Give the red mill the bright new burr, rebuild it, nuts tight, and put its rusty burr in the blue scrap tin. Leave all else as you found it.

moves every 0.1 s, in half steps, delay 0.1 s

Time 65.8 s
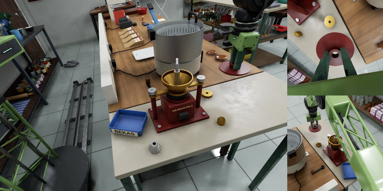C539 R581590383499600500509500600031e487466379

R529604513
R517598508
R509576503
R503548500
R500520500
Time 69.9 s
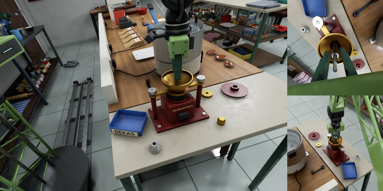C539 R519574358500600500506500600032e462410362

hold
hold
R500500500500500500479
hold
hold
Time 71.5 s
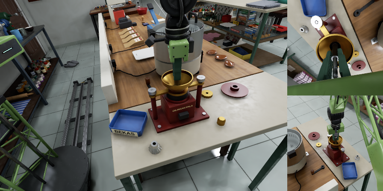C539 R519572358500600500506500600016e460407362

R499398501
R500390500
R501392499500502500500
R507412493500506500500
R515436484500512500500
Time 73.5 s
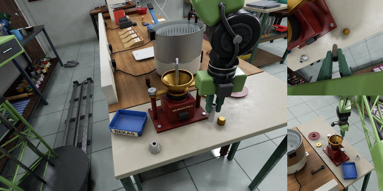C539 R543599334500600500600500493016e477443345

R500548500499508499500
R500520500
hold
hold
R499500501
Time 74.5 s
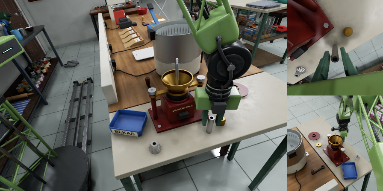C539 R543608334500600500599500486031e479448344

hold
hold
R500470500
R499438501500502500500
R496410502500510500500
R492400503500522500505
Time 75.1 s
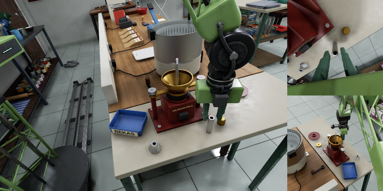C539 R542596334500600500599500483031e476439345

R482396508500540500500
R469396512501554501500
R455404518501560501500
R443414523500560500500
R427426530500560500500
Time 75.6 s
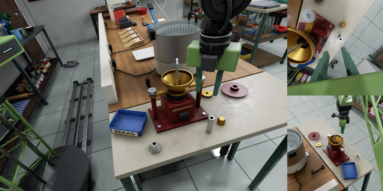C539 R533570338501600500580500440036e464415349

R416442534501562501500
R408462537500562503500
R404478538500560503500
R404500541500558500500
R408520537500556500500
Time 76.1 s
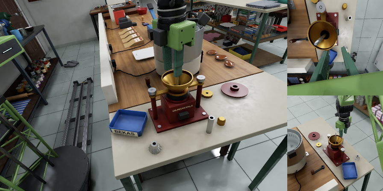C539 R509561348501600500536500407036e452397355

R426540529501544501500
R451556520501530501500
R476572511500516503500
R492578506
R499568501
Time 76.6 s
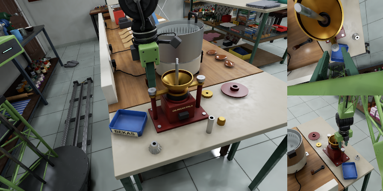C539 R497577353500600500512500401036e458405357

R499548499500500500484
R499524499
hold
hold
hold
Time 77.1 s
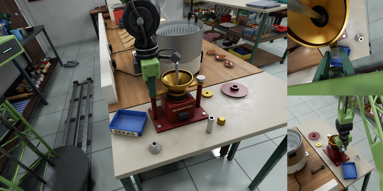C539 R497583353500600500512500401028e461410356

hold
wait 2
R501500501500464500500
R501500501500430500500
R501500501500418500500
R501500501501416499500
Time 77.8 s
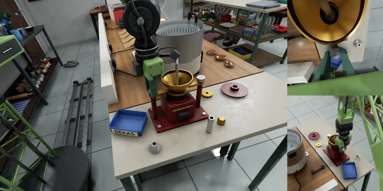C539 R497583353500600500549500413028e461410357

R501500501501416499500
R501500501500416500500
R501500501500416500500
R501500501500416500500
R500500503500416500500
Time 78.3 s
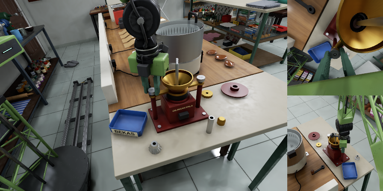C539 R497583353500600500596500472028e461410357

R500500503500416500500
R500500503500416500500
R499500501500416500500
R499500501500416500500
R499500501501416501500
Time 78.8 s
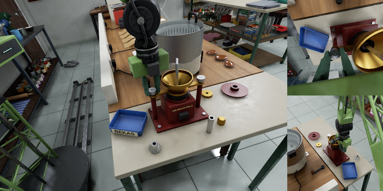C539 R497583353500600499588500547028e461410357

R499500501501416501500
R499500501500416500500
R499500501500416500500
R499500501500416500500
R499500501500416500500
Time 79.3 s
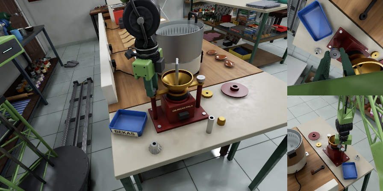C539 R498583353500600500530500595028e461410357

R497500500500416500500
R497500500500416500500
R497500500500418500500
R497500500499418501500
R497500500499416501500
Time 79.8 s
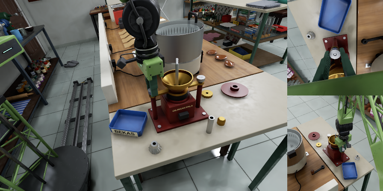C539 R498583353500600500455500589028e461410357

R497500500500416500500
R497500500500416500500
R499500499500416500500
R499500499499418501500
R499500499499418501500
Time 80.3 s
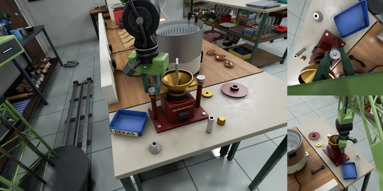C539 R497583353500600500405500532028e461410357

R499500499500416500500
R499500499500416500500
R499500499500416500500
R499500499500418500500
R499500499500418500500
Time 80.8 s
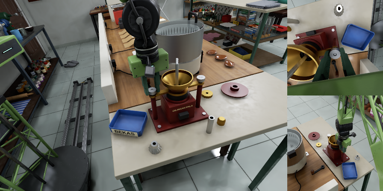C539 R497583353500600500410500457028e461410357

R500500500500416500500
R500500500500416500500
R501500499500416500500
R501500499500426500500
R501500499500458500500
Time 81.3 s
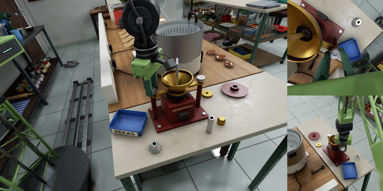C539 R497583353500600500463500407028e461410356

hold
hold
R500500500500500500510
R500500500500500500508
hold
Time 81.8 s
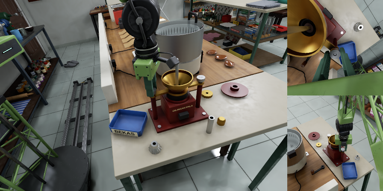C539 R497583353500600500469500405036e461410356

hold
R500500500500502500500
R500500500500526500500
R500500500500558500500
R500500500500578500500
R500500500500584500500
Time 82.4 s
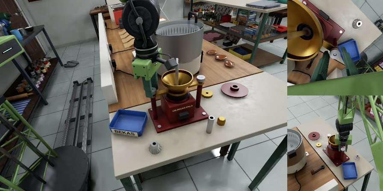C539 R497583353500600500444500417036e461410356

R500500500500584500500
R500500500500584500500
R500500500500584500500
R500500500500584500500
R500500500500584500500
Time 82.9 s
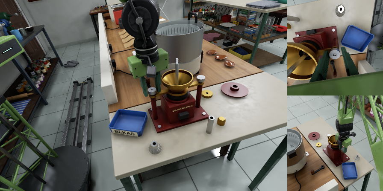C539 R497583353500600500402500481036e461410357

R500500500500584500500
R500502500500584500500
R500502500500584500500
R500500500500584500500
R500500500500584500500
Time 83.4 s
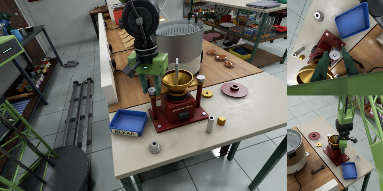C539 R497583353500600500417500556036e461410357

R500500500500584500500
R500500500501584501500
R500500500500584500500
R500500500500584500500
R501500501500584500500
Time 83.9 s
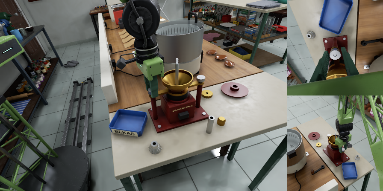C539 R497583353500600500480500598036e461410357

R500500500500584500500
R500500500500584500500
R500500500500584500500
R500500500500584500500
R500500500500584500500
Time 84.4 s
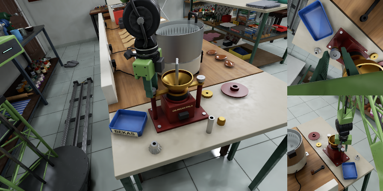C539 R497583353500600500555500584036e461410357

R500500500500584500500
R500500500500584500500
R500500500500584500500
R500500500500584500500
R500500500500584500500
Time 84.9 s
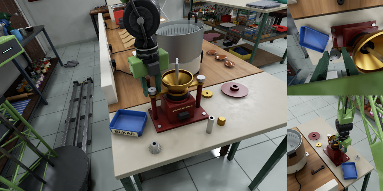C539 R497583353500600500598500521036e461410357

R500500500500584500500
R500500500500584500500
R500502500500584500500
R500502500500584500500
R500500500500584500500
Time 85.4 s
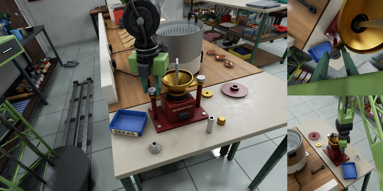C539 R497583353500600500584500446036e461410356

R500498500500584500500
R500500500499584499500
R500502500500584500500
R500500500500574500485
R500500500500542500500
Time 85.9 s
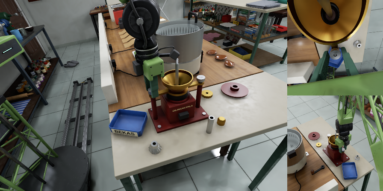C539 R497583353500600500523500403036e461410356

R500500500500514500500
R500500500
hold
R500500500500498500492
hold
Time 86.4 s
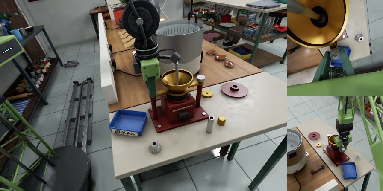C539 R497583353500600500511500401027e461410356

R500500500500500500500
hold
hold
R500500500500466500500
R500500500500432500500
R500500500500418500500
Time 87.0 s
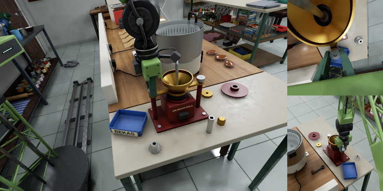C539 R497583353500600500534500406027e461410356

R500500500500416500500
R500500500500416500500
R500500500500416500500
R500500500500416500500
R500500500500416500500
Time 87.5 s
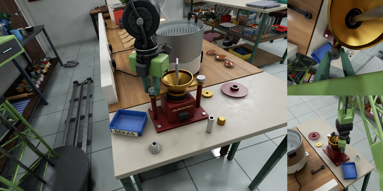C539 R497583353500600500590500457027e461410356

R499500501500418500500
R499500501500418500500
R499500501500416500500
R499500501500416500500
R499500501500416500500
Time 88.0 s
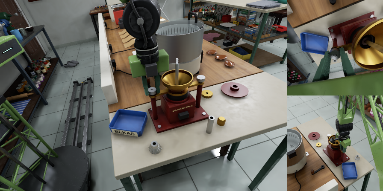C539 R497583353500600500595500532027e461410356

R499500501500416500500
R499500501500416500500
R499500501500418500500
R499500501500418500500
R499500501500416500500
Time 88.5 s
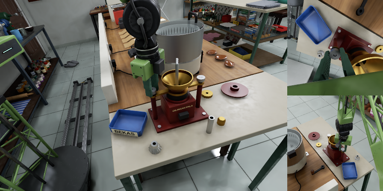C539 R497583353500600500545500589027e461410357

R499500501500416500500
R499500501500416500500
R499500501500416500500
R499500501500418500500
R497500500500418500500
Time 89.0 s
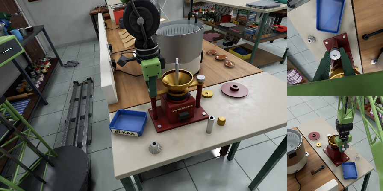C539 R497583353500600500470500595027e461410357

R497500500500416500500
R497500500500416500500
R499500501500416500500
R500500500500418500500
R500500500500418500500
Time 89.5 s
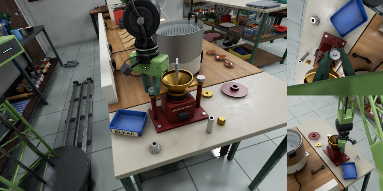C539 R497583353500600500412500547027e461410357

R499500499500416500500
R500500500500416500500
R500500500500416500500
R500500500500416500500
R500500500500416500500
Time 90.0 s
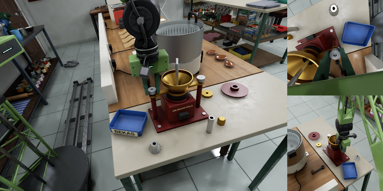C539 R497583353500600500404500472027e461410357

R500500500500418500500
R500500500500418500500
R500500500500416500500
R500500500500416500500
R500500500500426500500
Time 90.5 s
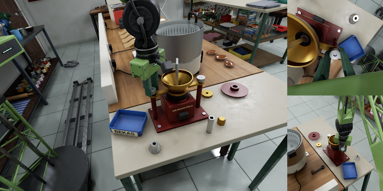C539 R497583353500600500451500413027e461410357

R500500500500458500500
hold
hold
R500500500500500500510
R500500500500500500509
